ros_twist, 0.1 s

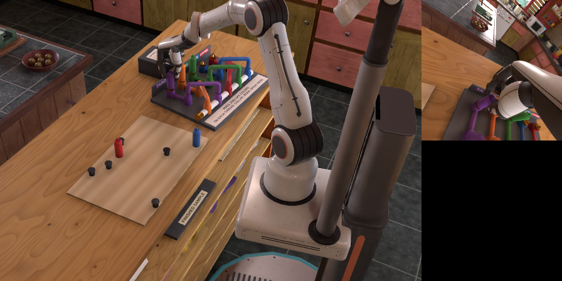R 575 -474 120, 0 -1 -100, 87 -50 0, 1, tips 7 51 176, 37 82 178, 10 63 99, -14 59 88, -30 57 80. Base. Camera 84 1125 1234, 15 -74 -65, -97 -23 5

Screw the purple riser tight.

twist: {linear: {x: 0.000, y: 0.000, z: 0.000}, angular: {x: 0.00, y: 0.00, z: 0.00}}
gripper: {position: 0.000}
thumb: {thumb_x: 0.017, thumb_y: -0.003, thumb_z: -0.012}
index: {index_x: -0.027, index_y: 0.016, index_z: -0.003}
middle: {middle_x: 0.000, middle_y: 0.000, middle_z: 0.000}
ring: {ring_x: 0.000, ring_y: 0.000, ring_z: 0.000}
little: {little_x: 0.000, little_y: 0.000, little_z: 0.000}
cmd_vel: {linear: {x: 0.000, y: 0.000}, angular: {z: 0.00}}
